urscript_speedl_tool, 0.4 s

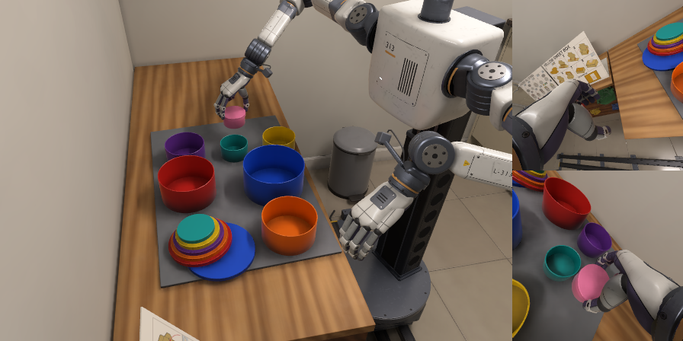R -87 800 1278, -1 100 0, -88 -1 -47, 77, tips 15 2 124, 24 94 126, 6 94 125, -10 42 56, -22 42 51. L 212 663 569, 0 100 0, 89 0 47, 62, tips 15 -8 124, 21 -85 126, 4 -85 125, -12 -87 121, -27 -88 109. Base. Camera 935, -1 64 77, 100 1 0

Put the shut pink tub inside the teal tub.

speedl(in_tool([0.143, 0.072, 0.008, -0.01, 0.02, 0.00]), a=5) # right
rq_move(89) # right
set_thumb([0.000, 0.000, 0.000]) # right
set_index([0.000, 0.000, 0.000]) # right
set_middle([0.000, 0.000, 0.000]) # right
set_ring([0.000, 0.000, 0.000]) # right
set_little([0.000, 0.000, 0.000]) # right
speedl(in_tool([0.000, 0.000, 0.000, 0.00, 0.00, 0.00]), a=5) # left
rq_move(90) # left
set_thumb([0.000, 0.000, 0.000]) # left
set_index([0.000, 0.000, 0.000]) # left
set_middle([0.000, 0.000, 0.000]) # left
set_ring([0.000, 0.000, 0.000]) # left
set_little([0.000, 0.000, 0.000]) # left
set_base([0.000, 0.000, 0.000])
